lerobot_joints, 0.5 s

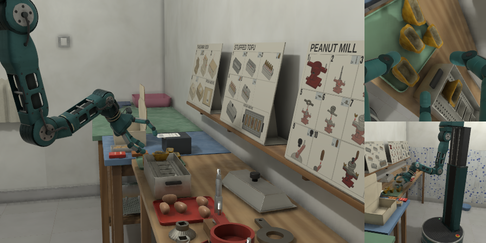R joints -2 3 110 9 -72 89, 542 -47 896, 56 -51 -65, -33 -86 38, 79, tips 0 -48 153, 41 24 152, -42 24 152. Torso joints 708. Base. Camera -483 -1101 1259, 75 64 -19, 65 -76 0
{"j1.pos": -1.7, "j2.pos": 3.3, "j3.pos": 109.8, "j4.pos": 9.0, "j5.pos": -72.2, "j6.pos": 88.9, "grip.pos": 54, "thumb_x.pos": 0.0, "thumb_y.pos": -48.2, "thumb_z.pos": 152.5, "index_x.pos": 41.4, "index_y.pos": 23.9, "index_z.pos": 152.2, "middle_x.pos": -41.6, "middle_y.pos": 24.0, "middle_z.pos": 152.3, "t1.pos": 708.4, "forward.pos": 0.0, "left.pos": 0.0, "turn_left.pos": 0.0}

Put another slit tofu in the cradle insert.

{"j1.pos": -0.3, "j2.pos": 3.0, "j3.pos": 102.1, "j4.pos": 10.5, "j5.pos": -64.6, "j6.pos": 86.0, "grip.pos": 54, "thumb_x.pos": 0.0, "thumb_y.pos": -48.2, "thumb_z.pos": 152.5, "index_x.pos": 41.6, "index_y.pos": 24.1, "index_z.pos": 152.3, "middle_x.pos": -41.9, "middle_y.pos": 24.3, "middle_z.pos": 152.3, "t1.pos": 708.4, "forward.pos": 0.0, "left.pos": 0.0, "turn_left.pos": 0.0}
